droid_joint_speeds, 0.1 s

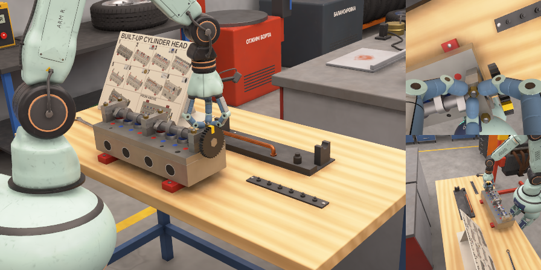R joints 34 8 124 8 41 115, 301 -207 149, 1 0 -100, -90 -44 0, 16, tips 0 -17 132, 14 7 132, -14 7 132. Torso joints 244. Base. Camera -793 -885 655, 78 50 -38, 51 -86 -6

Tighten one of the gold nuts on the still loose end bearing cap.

[0.02, 0.00, 0.00, 0.01, 0.01, -1.89, 0.87, 0.000, 0.000, 0.000, 0.000, 0.000, 0.000, 0.000, 0.000, 0.000, 0.000, 0.000, 0.000, 0.00]
